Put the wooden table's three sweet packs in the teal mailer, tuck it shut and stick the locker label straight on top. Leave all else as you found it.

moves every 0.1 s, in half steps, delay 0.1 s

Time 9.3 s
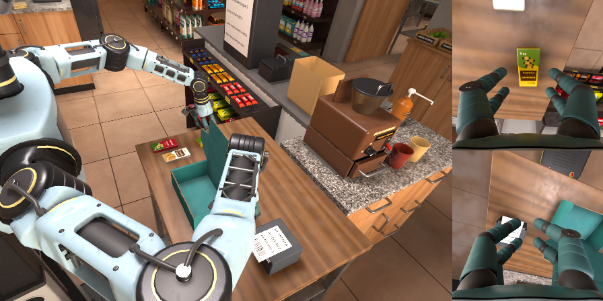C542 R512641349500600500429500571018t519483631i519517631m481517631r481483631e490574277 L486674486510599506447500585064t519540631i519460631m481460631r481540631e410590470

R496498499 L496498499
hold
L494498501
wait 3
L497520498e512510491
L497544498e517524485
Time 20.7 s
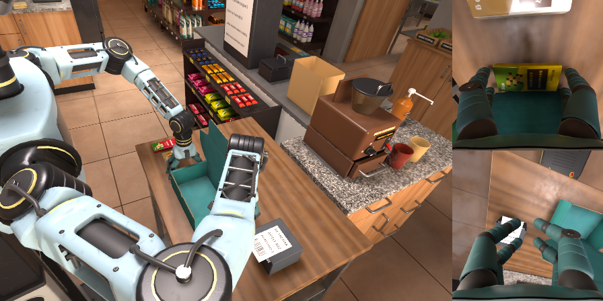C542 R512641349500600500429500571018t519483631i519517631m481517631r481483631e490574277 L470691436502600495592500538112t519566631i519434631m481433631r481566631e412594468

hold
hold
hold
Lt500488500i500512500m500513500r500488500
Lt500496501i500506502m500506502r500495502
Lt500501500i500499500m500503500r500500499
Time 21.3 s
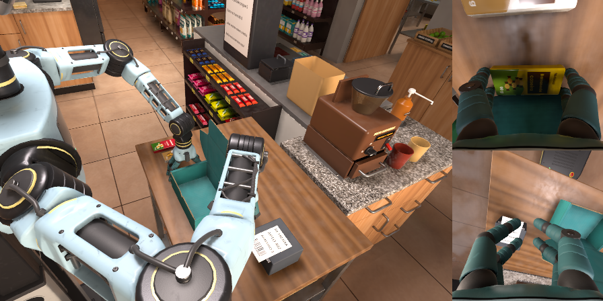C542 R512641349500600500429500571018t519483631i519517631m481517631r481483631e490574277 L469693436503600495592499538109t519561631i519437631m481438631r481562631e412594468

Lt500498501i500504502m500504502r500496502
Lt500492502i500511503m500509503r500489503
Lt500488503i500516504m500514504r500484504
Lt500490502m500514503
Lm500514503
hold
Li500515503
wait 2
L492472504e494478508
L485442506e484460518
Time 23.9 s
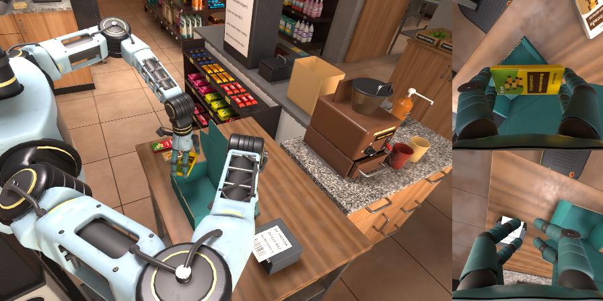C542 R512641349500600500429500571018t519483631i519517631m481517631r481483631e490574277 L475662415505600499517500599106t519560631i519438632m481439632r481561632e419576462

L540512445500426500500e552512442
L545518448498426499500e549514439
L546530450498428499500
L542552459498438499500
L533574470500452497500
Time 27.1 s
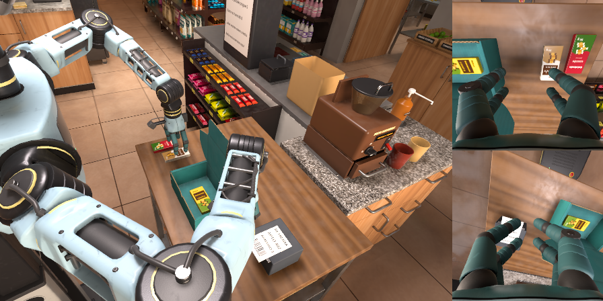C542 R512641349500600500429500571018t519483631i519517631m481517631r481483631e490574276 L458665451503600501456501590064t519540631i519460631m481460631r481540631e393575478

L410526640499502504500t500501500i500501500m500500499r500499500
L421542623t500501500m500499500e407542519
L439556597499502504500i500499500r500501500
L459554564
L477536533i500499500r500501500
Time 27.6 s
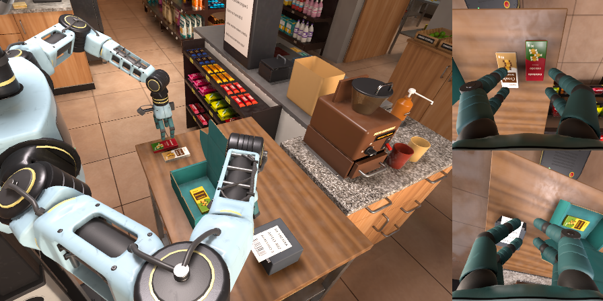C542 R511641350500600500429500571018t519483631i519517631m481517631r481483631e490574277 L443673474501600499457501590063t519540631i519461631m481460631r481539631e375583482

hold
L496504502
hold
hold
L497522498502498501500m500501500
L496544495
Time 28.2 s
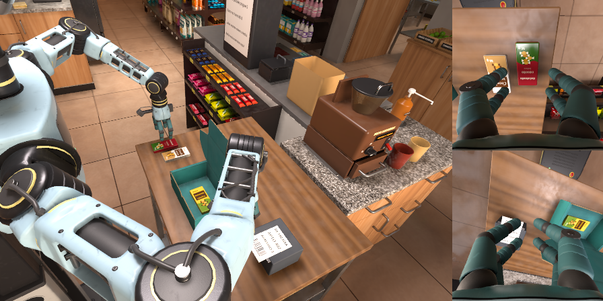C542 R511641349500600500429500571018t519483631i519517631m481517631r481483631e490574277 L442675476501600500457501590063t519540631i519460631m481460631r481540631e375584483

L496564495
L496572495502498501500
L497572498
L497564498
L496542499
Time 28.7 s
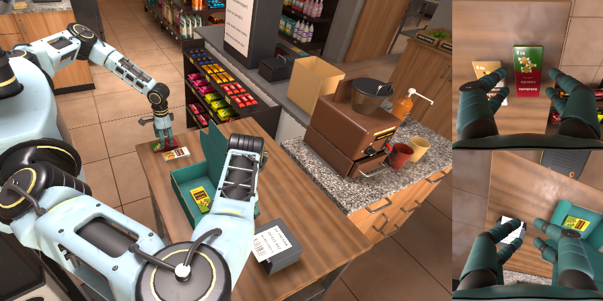C542 R512641349500600500429500571018t519483631i519517631m481517631r481483631e490574277 L442688475499600500456499590063t519540631i519460631m481460631r481540631e380590482

L497522498
hold
Lt500494500i500506500m500506500r500494500
Lt500488500i500512500m500512500r500488500
Lt500488500i500512500m500512500r500488500
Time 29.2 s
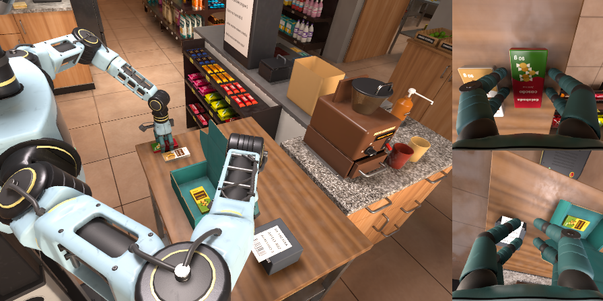C542 R511641349500600500429500571018t519483631i519517631m481517631r481483631e490574277 L442693475499600500456499590058t519537631i519463631m481463631r481537631e381591481

Lt500499500i500502500m500502500r500498500
Lt500498500i500506499m500506499r500495499
Lt500494498i500512497m500511497r500489497
Lt500492498i500513497m500513497r500488497
hold
Li500511498m500511498
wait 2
L498466499
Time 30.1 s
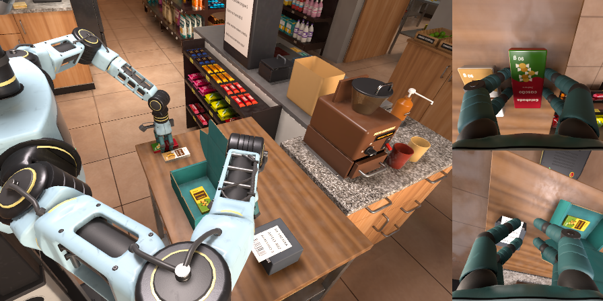C542 R511641349500600500429500571018t519483631i519517631m481517631r481483631e490574277 L442693475499600501456499590047t519532631i519469631m481469631r481532631e381591481

L502430494e481466505
L515396477e485452506
L530380450
L550392418
L568412391
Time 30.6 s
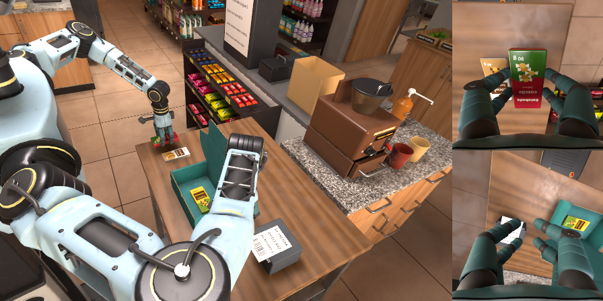C542 R511641350500600500429500571018t519483631i519517631m481517631r481483631e490575277 L445677471500600501456499590047t519532631i519469631m481469631r481532631e380583482

L580434372e597476476
L586448364e612480465
L585464359498498499500e618486454
L585478353
L583490352
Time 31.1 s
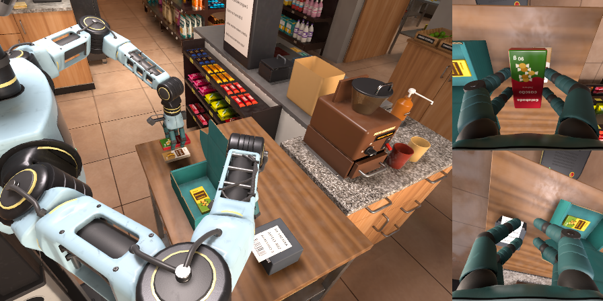C542 R512641349500600500429500571018t519483631i519517631m481517631r481483631e490574277 L462665445499600501455499589047t519532631i519469631m481469631r481532631e401580475

L581496351
L583498352e616520405
L582504354e607522396
L574524368e591532394
L564548387e572542399
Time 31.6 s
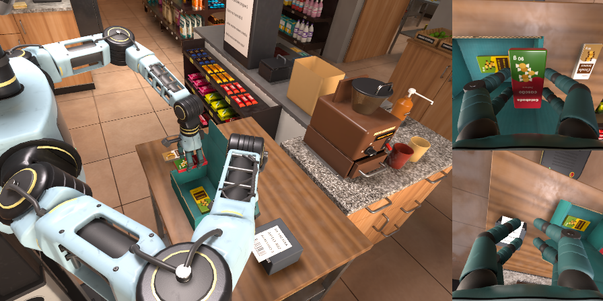C542 R512641349500600500429500571018t519483631i519517631m481517631r481483631e490574277 L479664415499600501455499589047t519532631i519469631m481469631r481532631e424584456

L544576426
L526596459
L511604486
L504598498t500495500i500508499m500508499r500492499
L500570503t500498500i500503500m500503500r500497500
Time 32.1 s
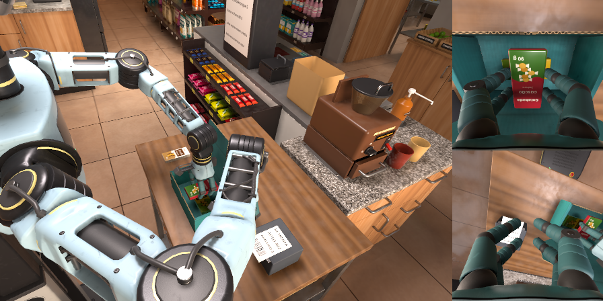C542 R512641349500600500429500571018t519483631i519517631m481517631r481483631e490574277 L487681402499600500455499589047t519532631i519469631m481469631r481532631e431596443

Lt500501500i500499500m500499500r500501500
Lt500503500i500497500m500497500r500503500
Lt500504500i500497500m500497500r500504500
hold
Li500498500m500498500
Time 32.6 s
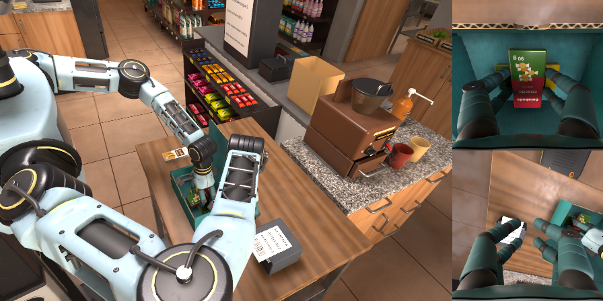C542 R512641349500600500429500571018t519483631i519517631m481517631r481483631e490574277 L487688402500600500455500589054t519535631i519465631m481466631r481535631e431599442

Lm500498500
L497500500
L497500500
L497494500t500504500i500496500m500496500r500504500
L497470500
L494436501e501460516
L494400505i500498500e495436529
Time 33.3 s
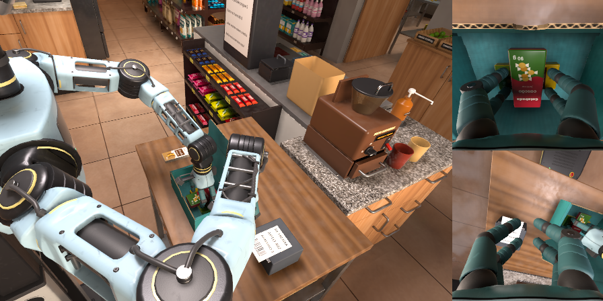C542 R512641349500600500429500571018t519483631i519517631m481517631r481483631e490574277 L487686402500600500455500589062t519539631i519461631m481461631r481539631e431597443

L486378515e492424537
L471390548
L452416582
L438454614
L430480631
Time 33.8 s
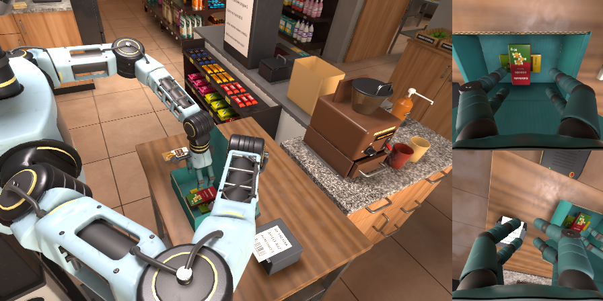C542 R512641349500600500429500571018t519483631i519517631m481517631r481483631e490574277 L483666410501600500455500589064t519540631i519460631m481460631r481540631e424584457

L427498638e414484586
L426504640500502503500
L424506638
L425508637
L428522634e405506551
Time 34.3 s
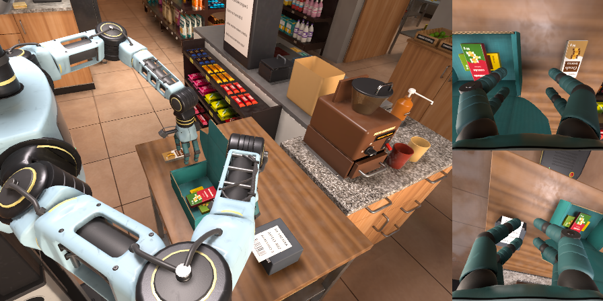C542 R512641349500600500429500571018t519483631i519517631m481517631r481483631e490574277 L469665438500600500456500590064t519540631i519460631m481460631r481540631e404581474

L432536625e418510538
L445550599e443518525
L462552569e465520513
L478540539e486518505
Le496506502
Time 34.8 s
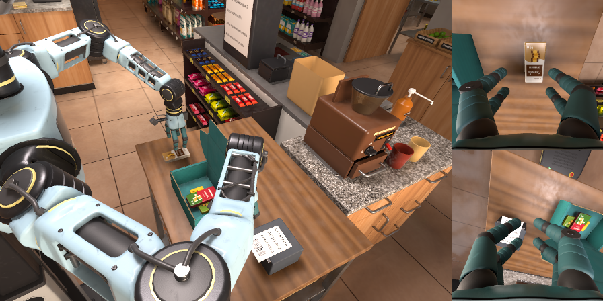C542 R511641350500600500429500571018t519483631i519517631m481517631r481483631e490574277 L458673459500600500456500590064t519540631i519460631m481460631r481540631e392584479

hold
hold
hold
hold
L496522499
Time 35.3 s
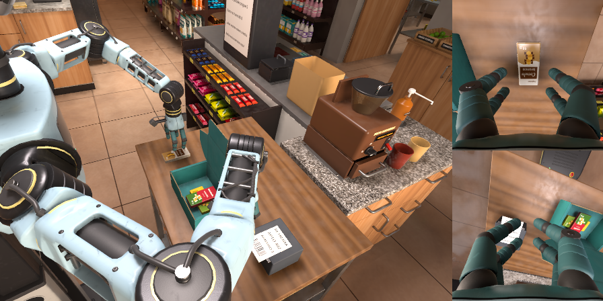C542 R511641349500600500429500571018t519483631i519517631m481517631r481483631e490574277 L457675461500600500456500590064t519540631i519460631m481460631r481540631e392584479

L496544499
L494566498
L496574499498498499500
L496574499
L496564499
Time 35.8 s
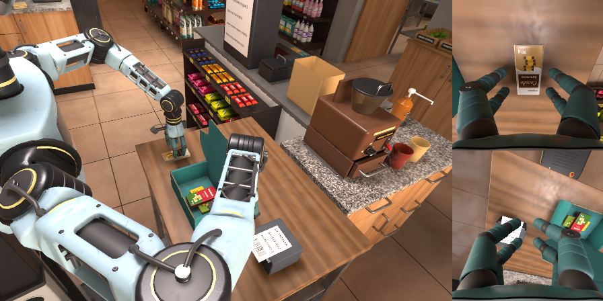C542 R512641349500600500429500571018t519483631i519517631m481517631r481483631e490574277 L457687461499600499455500589064t519540631i519460631m481460631r481540631e394591478

L497542498
hold
L498508499
Lt500494500i500506500m500506500r500494500
Lt500488500i500512500m500512500r500488500
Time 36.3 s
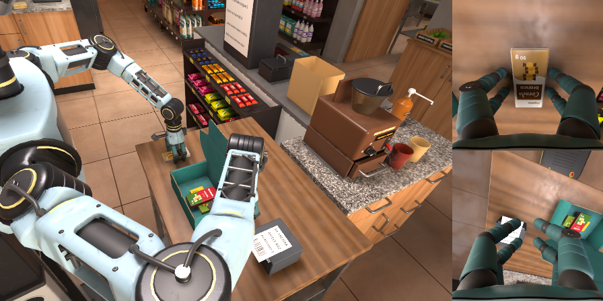C542 R511641349500600500429500571018t519483631i519517631m481517631r481483631e490574277 L457692460500600499455500589062t519539631i519461631m481461631r481539631e396594477

L497498500t500488500i500512500m500512500r500488500
Lt500499500i500501500m500501500r500499500
Lt500497500i500507499m500506499r500494499
Lt500493498i500512497m500512497r500489497
Lt500491498i500514497m500514497r500487497
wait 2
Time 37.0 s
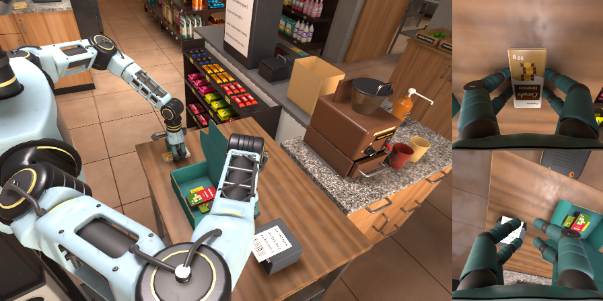C542 R512641349500600500429500571018t519483631i519517631m481517631r481483631e490574277 L457692461500600499455500589047t519531631i519468631m481469631r481532631e396594477

L498464499
L498426499r500488498e484458511
L498384499e473438515
L502362491
L518370461
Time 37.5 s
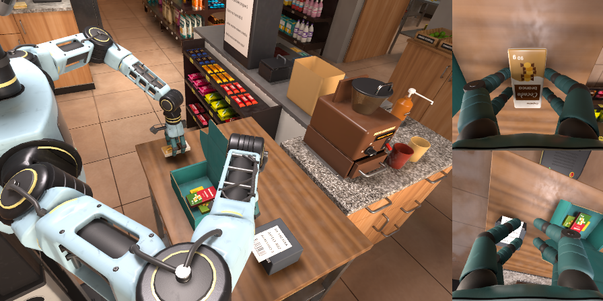C542 R512641349500600500429500571018t519483631i519517631m481517631r481483631e490575277 L457677460501600500455501589047t519531631i519468631m481469631r481532631e392586479

L536394424
L554434387
L565466366e598490454
L569486354e613496438
L569494351
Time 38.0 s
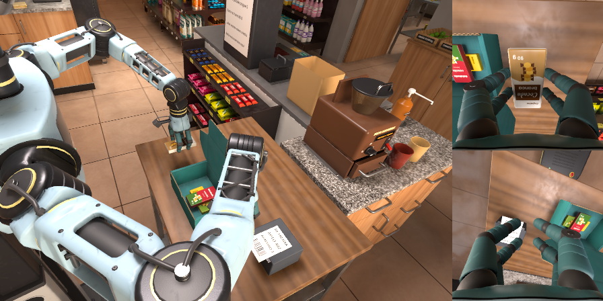C542 R512641349500600500429500571018t519483631i519517631m481517631r481483631e490574277 L467664440500600500455500589047t519531631i519468631m481469631r481532631e405580473

L569498351
L569500351
L567512357e597524400
L562528369
L548556401
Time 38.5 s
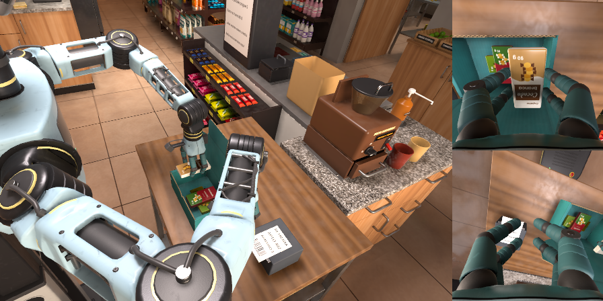C542 R512641349500600500429500571018t519483631i519517631m481517631r481483631e490574277 L482665410499600500455499589047t519531631i519468631m481469631r481532631e425584454

L531580436
L516590469
L507588490t500494499i500510498m500509498r500491498
L502564501t500498500i500503500m500503500r500497500
Lt500501500i500499500m500499500r500501500
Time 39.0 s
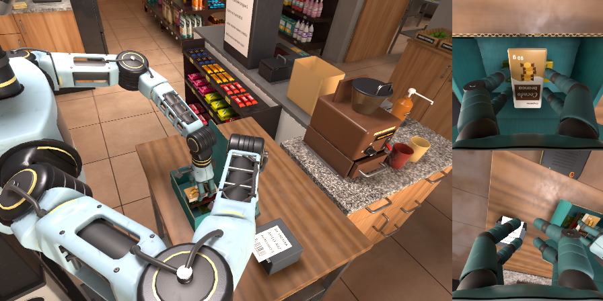C542 R512641349500600500429500571018t519483631i519517631m481517631r481483631e490574277 L487682402499600499455500589048t519531631i519468631m481468631r481532631e431595444

L498514503t500503500i500497500m500497500r500503500
Lt500504500i500496500m500496500r500504500
Li500497500
Lr500502500
hold
hold
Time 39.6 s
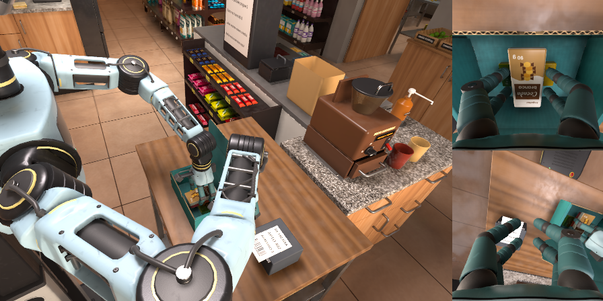C542 R512641349500600500429500571018t519483631i519517631m481517631r481483631e490574277 L487683402500600499455500589056t519536631i519464631m481464631r481536631e431596444

hold
R508502506517482498500 L497468500e502478504
R517504513532462494500 L496438502500502500500t500501500e500458513
R527508518546448492500 L491404511500508497500
R531508519550442490500 L481390521499516494500t500494500i500506500m500506500r500494500
R534508521553440490500 L470388545496530489500t500488500i500512500m500512500r500488500
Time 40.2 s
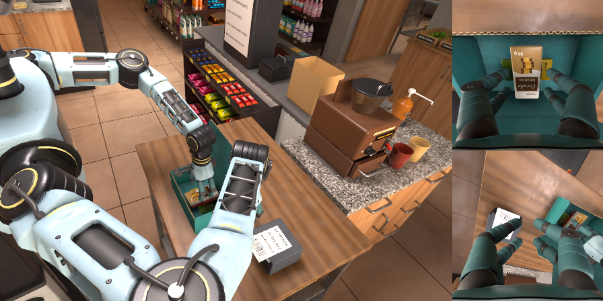C542 R515642352500598517417491554018t519483631i519517631m481517631r481483631e486579271 L486674403501600500457501590057t519536631i519464631m481464631r481536631e429588448

R536508522553440490500 L459398567494542485500t500488500i500512500m500512500r500488500
R536508522554440491500 L450412585493554482500t500488500i500512500m500512500r500488500e413448600
R536508522554440491500 L444422596493562480500t500498500i500503499m500502499r500498500e395458601
R536510522556440490500 L443428597493566477500t500496499i500507498m500507498r500493498e383468594
R536510522554442489500 L444434596493566477500t500496500i500505500m500505500r500496500e380482582
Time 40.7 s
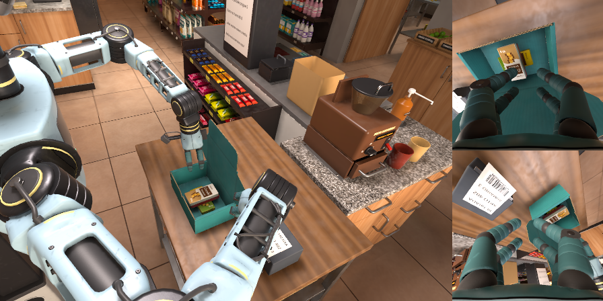C542 R522644357490586550402483509018t519483631i519517631m481517631r481483631e484582268 L478654417512599493489508599029t519522631i519477631m481477631r481523631e411578468

R529510522549450489500 L458446581494558478500m500504500e395492561
R520510520542456492500 L472460567496550482500i500503501m500503501r500497501
R513512520535462494500e526532532 L484472553497544485500t500498499i500504499m500504499r500496499e454504520
R505510524529466495500e518558529 L493478542497538488500t500501500i500501500m500499500r500501500e455508519
R500510520524472495500e505584519 L497484533496532489500t500497500i500505499m500504499r500496499e470508513
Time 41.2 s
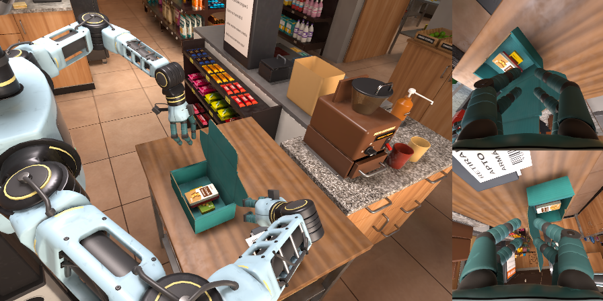C542 R527646362473568568405491472018t519483631i519517631m481517631r481483631e489587274 L472645432521596483528511595018t519517630i519483631m481483630r481517630e394577478

R494508518519476495500e493600515 L499488527497528490500t500501500i500500501m500499500r500501500
R494508511518482496500e485614519 L502492524497526490500t500497499i500505499m500505499r500495499
R496508509517484498500e480622530 L503492522497524490500t500501501i500498501m500499501r500501501
R499510502514490498500e474616533 L507492523497528490500r500501501
R500510497510494500500e479582527 L516492532495540486500t500501501
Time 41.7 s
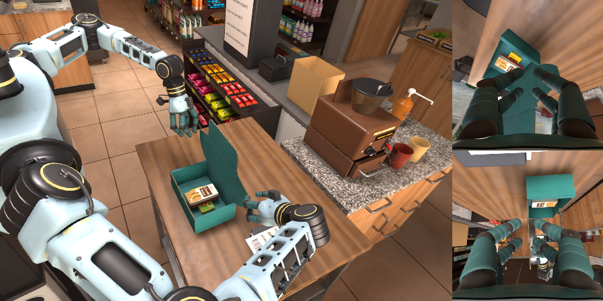C542 R526648366463560571411499455018t519483631i519517631m481517631r481483631e487609279 L473643437524594476547510588015t519516631i519486631m481485630r481516630e390578480

L525492539495552481500i500498500
L533494546493560477500
L536494545491564476500
L537496544493564477500
L534496538494556478500
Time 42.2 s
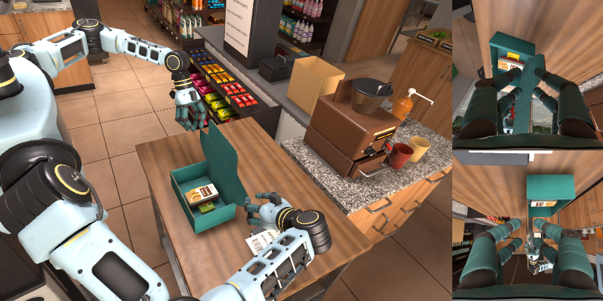C542 R526649365462557572411500453018t519483631i519517631m481517631r481483631e485614280 L479641445524589462577506563018t519517631i519483631m481483631r481517631e391584479

L522496524497538485500
L509498512
hold
hold
hold
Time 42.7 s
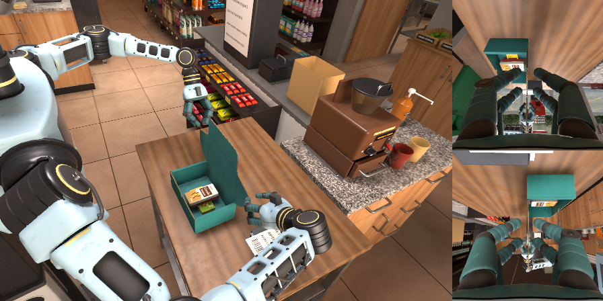C542 R527649365462557572411500453018t519483631i519517631m481517631r481483631e485614280 L483641449522587455589500545018t519517631i519483631m481483631r481517631e394586478

hold
hold
R491510516 L503522490
R483522529 L508544476501498498500e515510494
R477532540 L513562467
R474534543t500505500i500495500m500495500r500505500 L513562467t500494500i500505500m500505500r500495500
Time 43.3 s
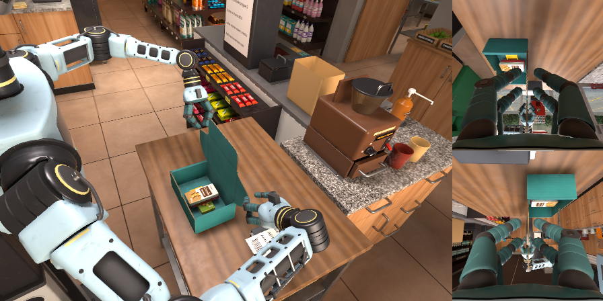C542 R525651368462557572412500453018t519483631i519517631m481517631r481483631e485616282 L484645447523587456589500546018t519517631i519483631m481483631r481517631e396588477

R473534545 L508544476
R474532541t500505500i500495500m500495500r500505500 L503524487t500494500i500505500m500505500r500495500
R480522530t500505500i500495500m500495500r500505500 Lt500494500i500505500m500505500r500495500
Rt500505500i500495500m500495500r500505500 Lt500494500i500505500m500505500r500495500
R494502505501502498500t500505500i500495500m500495500r500505500 Lt500494500i500505500m500505500r500495500
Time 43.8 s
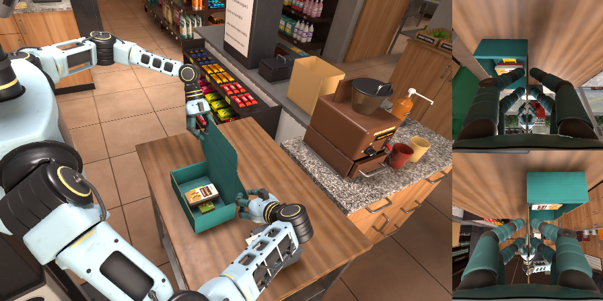C542 R521658376462557572412500453005t519490631i519511631m481511631r481489631e485620285 L486652443523587456589500546003t519509632i519489631m481490631r481511631e398590477

R497500500t500505500i500495500m500495500r500505500 Lt500499500i500505500m500505500r500495500
Rt500502499i500497499m500497499r500503499 Lt500496498i500505498m500505498r500496498
Rt500506497i500489495m500490495r500510495 Lt500491495i500512494m500511494r500490495
Rt500511493i500483490m500483490r500517490 Lt500486493i500518490m500518490r500483490
Rt500512494i500481490m500481490r500518490 Lt500486493i500519490m500519490r500482490
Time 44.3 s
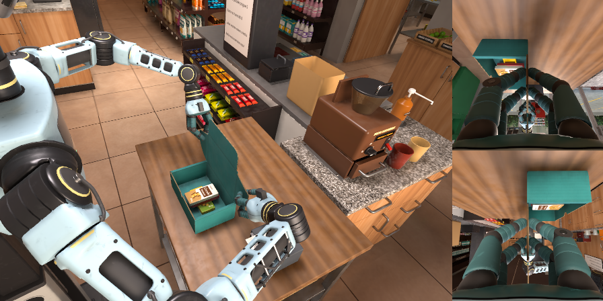C542 R521658376462557573411500454000t519493631i519508631m481507631r481493631e484620285 L486652443523587456589500546000t519506631i519492631m481492631r481507631e398590476

Ri500482490m500482490 Lm500518490
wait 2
R495500496500508500500 L496498499500492500500
R491500496500516500500 L492498497498482499500
R483500492498530499500 L485498493500470500500
R477500490498540499500 L481498488500460500500
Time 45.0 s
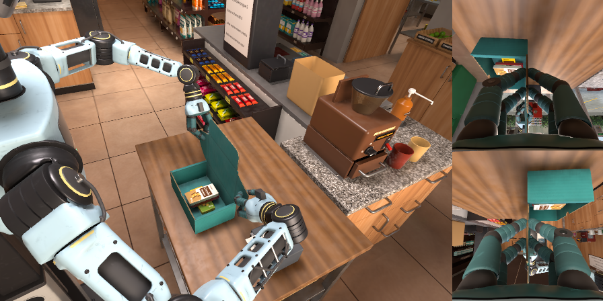C542 R520658376468557576408500461000t519493630i519507631m481507631r481493631e483619281 L485653443527587458585500553000t519506631i519492631m481493631r481507630e396590477

R472500491500548500500 L480498487500452500500
R470500493500552500500 L479498484498448499500
R469500494500556500500 L482498481498444499500e471476511
R467502497500560500500 L481498478498442499500
R466502499500560500500 L484498478498440499500
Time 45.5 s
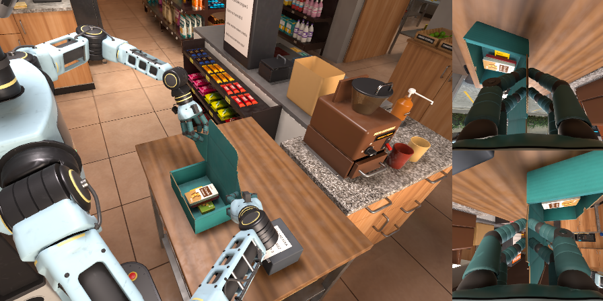C542 R516658375498558581400501497000t518493631i519506630m481507630r481494630e476610267 L482652440540587471560499580000t519506631i519492631m481493631r481506630e390586480

R463502502502558501500 L485498476498442499500
R460502507503556502500i500484492r500516492e482492481 L488498476497442500500i500518490r500484492
R460502512503556502500e459552491 L491498476497440500500
R463500515503560502500 L494498475498438499500
R471500515503564500500 L495498474498436499500
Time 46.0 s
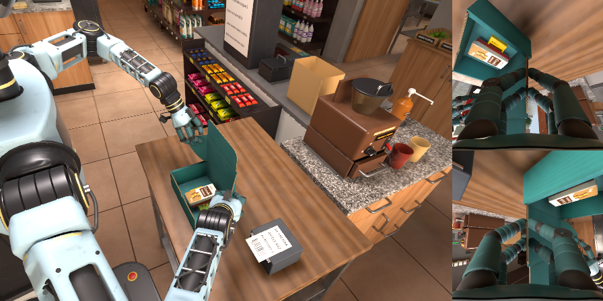C542 R509658376529558576406500535000t518493630i519507631m481506630r481493630e471610263 L480653436549587489523499597000t519506631i519492631m481493631r481507631e390584480

R476498515501568498500i500483491m500484492r500518491 L498498473498436499500
R479498517501566498500 L499498472498438499500
R478500519502564497500 L499498472500440497500e554504479
R475502519504562495500 L497500470502442494500
R472506517509558492500 L495504471504446488500
